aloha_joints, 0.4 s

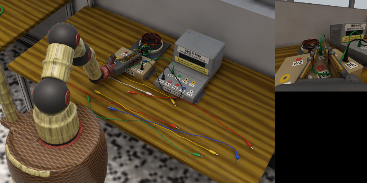R joints -25 64 70 19 -133 70 -19, 803 145 75, 95 -32 -3, -32 -95 0, 23. Torso joints 394. Base. Camera -552 -735 1511, 57 37 -73, 55 -84 1
[-0.428, 1.119, 1.229, 0.327, -2.329, 1.215, -0.334, 0.18, 0.394, 0.000, 0.000, 0.000]

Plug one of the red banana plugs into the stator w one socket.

[-0.538, 0.838, 1.340, 0.504, -2.038, 1.193, -0.413, 0.18, 0.394, 0.000, 0.000, 0.000]
